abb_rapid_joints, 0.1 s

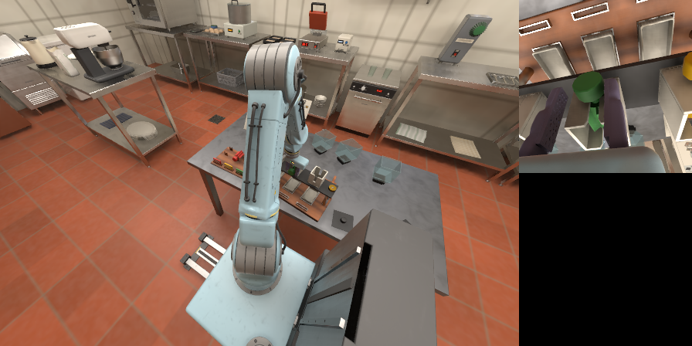R joints 64 29 -18 123 8 35 -5, 144 -406 189, 0 0 -100, 99 -15 0, 41. Torso joints 534. Base. Camera -20 118 777, 34 -55 -76, -85 -52 0
MoveAbsJ [64.1,29.0,-17.8,123.2,8.0,34.6,-4.7], vmax, fine, tool0;
g_MoveTo 41.1;
Set_torso [533.7];
Set_base [0.0,0.0,0.0];

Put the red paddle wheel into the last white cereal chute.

MoveAbsJ [61.9,26.1,-19.7,121.9,4.7,39.5,-3.7], vmax, fine, tool0;
g_MoveTo 47.1;
Set_base [-0.1,0.0,0.0];
